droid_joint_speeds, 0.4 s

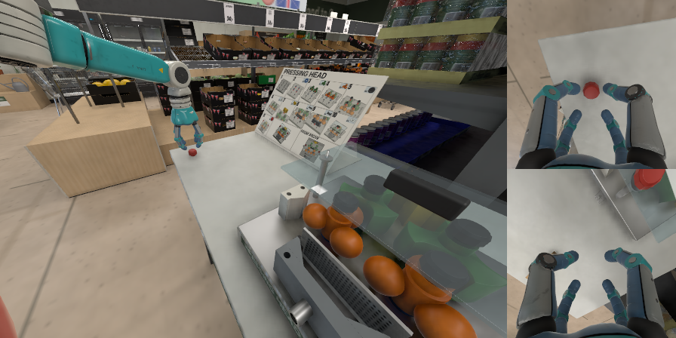R joints 47 83 -47 133 89 -88 85, 322 -330 1015, -1 1 -100, 92 -40 -1, 53, tips 0 -33 123, 34 0 124, 0 33 123, -34 0 123. L joints 52 61 -61 57 -95 73 13, 518 514 871, 1 -1 -100, 99 15 1, 48, tips 0 31 123, 30 0 123, 0 -31 123, -31 0 123. Torso joints 519. Base. Head 30 34. Camera 153 44 1131, 72 41 -56, 50 -87 0

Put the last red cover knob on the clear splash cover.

[0.00, 0.00, 0.00, 0.00, 0.00, 0.00, 0.00, 0.58, 0.000, 0.000, 0.000, 0.000, 0.000, 0.000, 0.000, 0.000, 0.000, 0.000, 0.000, 0.000, -0.04, -0.12, -0.02, -0.18, -0.01, -0.09, -0.09, 0.62, 0.000, 0.000, 0.000, 0.000, 0.000, 0.000, 0.000, 0.000, 0.000, 0.000, 0.000, 0.000, 0.000, 0.000, 0.000, 0.000, 0.00, 0.00]
